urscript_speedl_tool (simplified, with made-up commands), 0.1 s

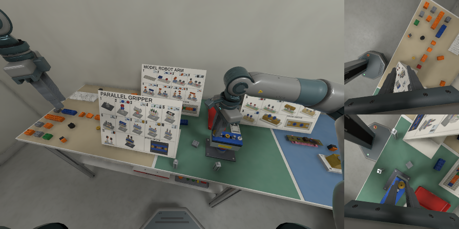R 202 457 333, 1 100 0, -20 0 98, 24. L -438 307 365, 0 100 0, -42 0 91, 37. Base. Head 0 46. Camera 613, 0 72 69, 100 0 0

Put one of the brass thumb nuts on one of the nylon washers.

right: speedl(in_tool([-0.002, 0.005, 0.001, -0.03, 0.00, 2.10]), a=5)
right: rq_move(220)
left: speedl(in_tool([0.000, 0.000, 0.000, 0.00, 0.00, 0.00]), a=5)
left: rq_move(181)
set_base([0.000, 0.000, 0.00])
set_head([0.00, 0.00])
